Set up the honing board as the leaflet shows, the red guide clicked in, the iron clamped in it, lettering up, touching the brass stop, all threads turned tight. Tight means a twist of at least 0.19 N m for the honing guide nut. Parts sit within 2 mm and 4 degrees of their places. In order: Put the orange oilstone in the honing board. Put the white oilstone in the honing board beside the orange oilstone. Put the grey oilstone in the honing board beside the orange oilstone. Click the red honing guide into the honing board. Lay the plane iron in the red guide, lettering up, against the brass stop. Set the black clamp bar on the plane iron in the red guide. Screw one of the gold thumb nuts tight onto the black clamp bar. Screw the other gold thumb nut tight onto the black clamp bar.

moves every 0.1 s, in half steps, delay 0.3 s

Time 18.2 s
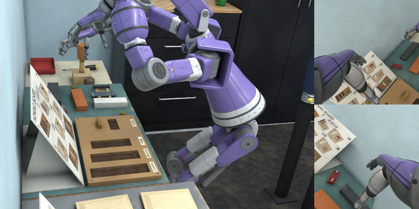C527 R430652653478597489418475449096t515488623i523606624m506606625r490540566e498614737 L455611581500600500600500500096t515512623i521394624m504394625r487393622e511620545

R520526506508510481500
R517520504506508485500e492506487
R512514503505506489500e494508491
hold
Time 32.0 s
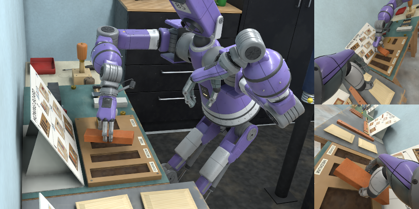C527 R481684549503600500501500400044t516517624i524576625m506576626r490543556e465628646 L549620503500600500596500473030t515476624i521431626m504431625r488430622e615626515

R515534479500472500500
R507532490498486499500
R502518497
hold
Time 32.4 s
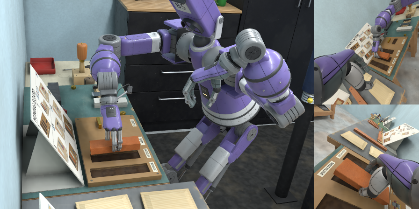C527 R486689542504600502525501403044t516517624i524576625m506576626r490543556e468633638 L549620503500600500596500473030t515476624i521431626m504431625r488430622e615626515

hold
hold
R503500502498498506500
R505506503498498511500
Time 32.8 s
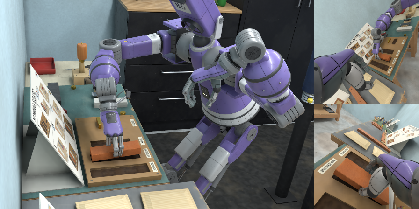C527 R486692541504600501528500404044t516517624i524576625m506576626r490543556e469637636 L549620503500600500596500473030t515476624i521431626m504431625r488430622e615626515

R505508503
R502508501499500504500e500496500
R498506499e501498498
Re500496500
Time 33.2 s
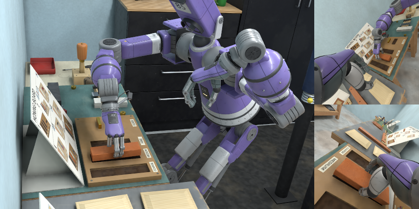C527 R486694541499600500529500404044t516517624i524576625m506576626r490543556e469636637 L549620503500600500596500473030t515476624i521431626m504431625r488430622e615626515

R499502502499500502500
R501504503498500503500
R502506501497500505500
R502506501497500505500
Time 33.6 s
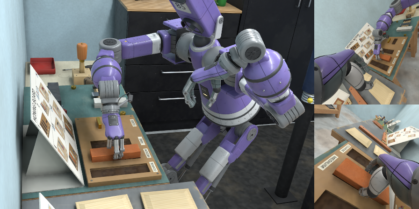C527 R486695541498600500529500404044t516517624i524576625m506576626r490543556e469636637 L549620503500600500596500473030t515476624i521431626m504431625r488430622e615626515

R502502501
hold
hold
R502500501t500515498i499492499m500491498
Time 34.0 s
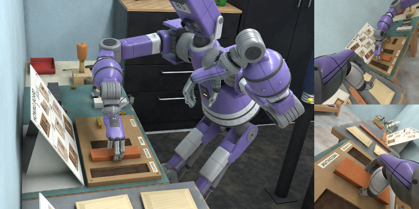C527 R486697541496600498529499404044t516517624i524576625m506576626r490543556e468637637 L549620503500600500596500473030t515476624i521431626m504431625r488430622e615626515

Rt500499500i500499500m500499500
R500498500i500501500m500501500
Rt500499500i500502500m500502500
Rt500499500i500502500m500502500
Rt500498500i500503500m500502500
Rt500493500i500508500m500507500r500499504
Rt500493500m500507500r500499505
R500498500t500499500i500501500m500502499r500499505
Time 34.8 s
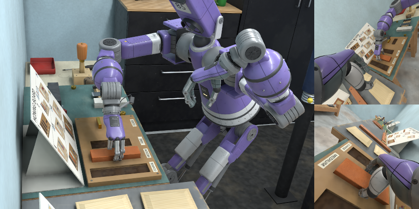C527 R486697541496600498529499404049t515514624i524579625m506579626r490543556e468637637 L549620503500600500596500473030t515476624i521431626m504431625r488430622e615626515

R502482501t500496500i500503500m500504499r500499505
R501460506t500496500i500504500m500505500r500499505
R495442528
R490440556m500502500e476460556
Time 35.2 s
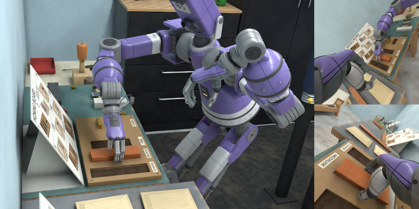C527 R486696541496600498529499404061t515509624i524585625m506584625r490541561e468636637 L549620503500600500596500473030t515476624i521431626m504431625r488430622e615626515

R486460585501502498500e472466580
R484486601
R483500610
R483502610504502498500
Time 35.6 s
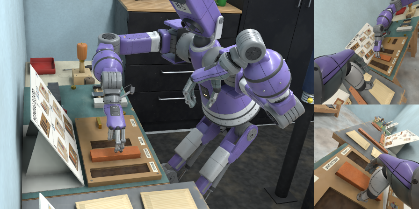C527 R485685549495600497529499404070t515505625i524589625m506590625r490540566e464629648 L549620503500600500596500473030t515476624i521431626m504431625r488430622e615626515

R483502610e494496608
R484502612502502497500e502496610
R485500611e510498616
R484502612e519500610
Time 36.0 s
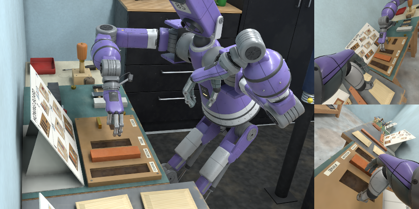C527 R482684568496600498528499404070t515504624i524589625m506590625r490540566e461629664 L549620503500600500596500473030t515476624i521431626m504431625r488430622e615626515

R482502611503502499500
R482502611504502498500
R483500610502502497500
R482502611
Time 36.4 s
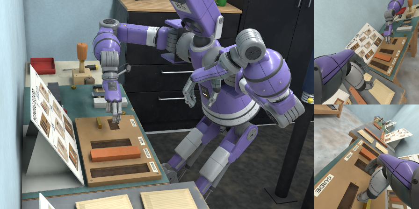C527 R478685593497600498527499404070t515504624i524589625m506590625r490540566e464628693 L549620503500600500596500473030t515476624i521431626m504431625r488430622e615626515

R482502611
R485502611502502497500
R484500608
R483502610
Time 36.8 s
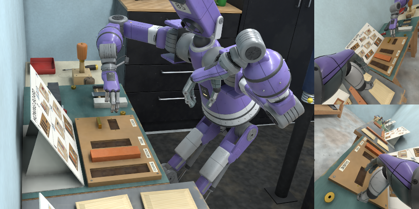C527 R475685613498600499525499403070t515504624i524589625m506590625r490540566e472629710 L549620503500600500596500473030t515476624i521431626m504431625r488430622e615626515

R483516602503502499500
R487530586
R492536555
R494536527501500498500
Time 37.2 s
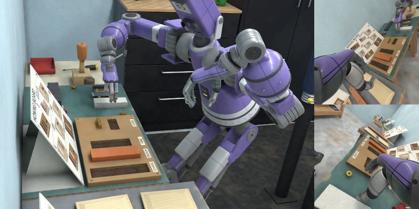C527 R472685638499600499524499403070t515504624i524589625m506590625r490540566e491629731 L549620503500600500596500473030t515476624i521431626m504431625r488430622e615626515

R498522506
R499508502
R500502500
hold
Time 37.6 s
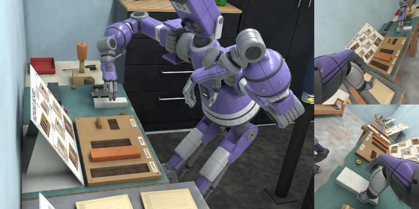C527 R470692648500600500523500403070t515504624i524589625m506590625r490540566e495629735 L549620503500600500596500473030t515476624i521431626m504431625r488430622e615626515

R500502500t500503500i500497500m500497500
R500514500t500504500i500498500m500498500
R500528500501502498500t500513500i500494500m500494499r500500498
R500538500t500503500i500498500m500498500r500500501
R500536500t500498500r500500501
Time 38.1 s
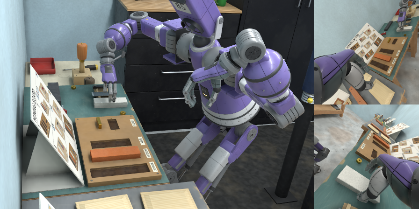C527 R470692648500600500524500403067t515506624i524588625m506588625r490540566e495629734 L549620503500600500596500473030t515476624i521431626m504431625r488430622e615626515

R500522500
Ri500501500
hold
R500500500
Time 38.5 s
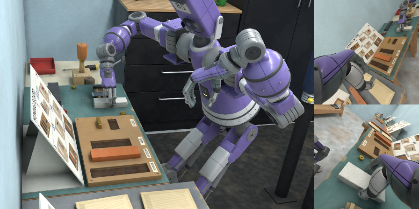C527 R470700648501600500523500403060t515510625i524585625m506586625r490540566e493630733 L549620503500600500596500473030t515476624i521431626m504431625r488430622e615626515

Rt500502500i500497500m500497500
Rt500508500i500492500m500492500
Rt500511500i500488500m500488500
Rt500511500i500488500m500488500
Rt500506500i500499500m500498500
Rt500509498i499496499m500496498r500500499
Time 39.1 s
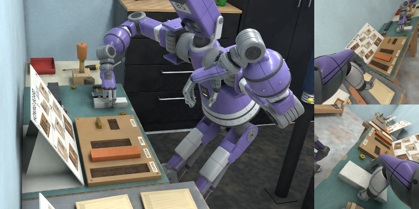C527 R470700648500600500523500403052t515513625i524580625m506580625r490540566e493630733 L549620503500600500596500473030t515476624i521431626m504431625r488430622e615626515

Rt501520496i499491498m500491497r500500497
Rt502528493i499485497m499486496
R500496500m499486496r500500497
R501480498t502529493i498483497m499484496r500500497
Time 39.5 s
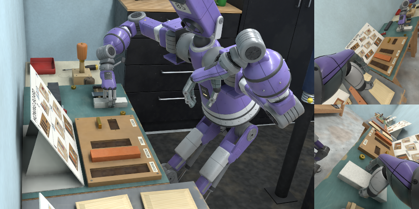C527 R470700648500600500523500403045t515517624i524577625m507577625r490541565e493630733 L549620503500600500596500473030t515476624i521431626m504431625r488430622e615626515

R500458493r500500497
R503430475500498500500r500500497
R504414455
R508414432501498498500t502530492i499485497r500501497
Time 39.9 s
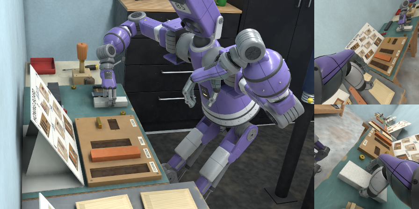C527 R470698648500600500523500403044t515517625i524576625m506576625r490541561e493630734 L549620503500600500596500473030t515476624i521431626m504431625r488430622e615626515

R508426418
R511456406501498498500e429490434
R511478396r500501499e426486420
R511492391498498499500e430488411
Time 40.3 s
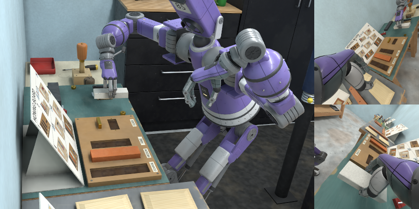C527 R471682638501600501524501403044t515517625i523576625m506576626r490541558e489629730 L549620503500600500596500473030t515476624i521431626m504431625r488430622e615626515

R513498390498498499500e435490404
R513498390e443494400 Le499502502
R511498391500498500500e451494398
R511496391e460496395
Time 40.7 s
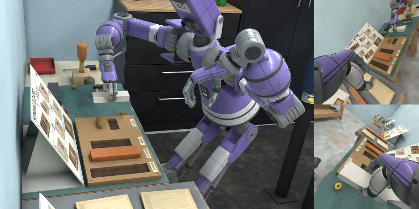C527 R474678614502600501525501403044t515517625i523576626m506576626r490542556e471627709 L549620503500600500596500473030t515476624i521431626m504431625r488430622e615626515

R511498391498498499500e469496396
R514496388e476496389
R513500390498498499500e485498388
R511508396e493504393
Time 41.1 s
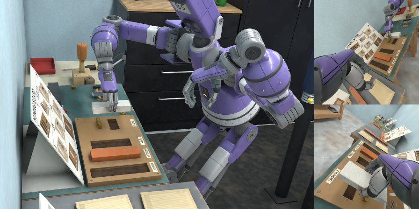C527 R476678595503600502526501404044t515517625i523576626m506576626r490542556e464626693 L549620503500600500596500473030t515476624i521431626m504431625r488430622e615626515

R509520399498500499500e500510401
R509544416498500499500e504524416
R506562438498498499500e507534437
R503560468
